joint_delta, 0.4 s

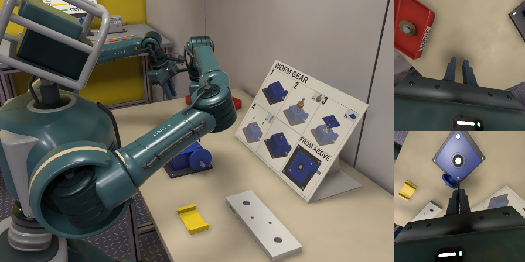R joints 108 -9 -87 66 -74 98 -73, 429 120 170, 0 0 -100, 52 85 0, 4. L joints 107 82 -92 110 -91 89 -27, 436 412 130, 29 0 -96, -78 -58 -24, 17. Torso joints 314. Base. Camera 29 -831 666, 33 82 -47, 92 -38 -2

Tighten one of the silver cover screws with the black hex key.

R501505485524506484678496 B500500500
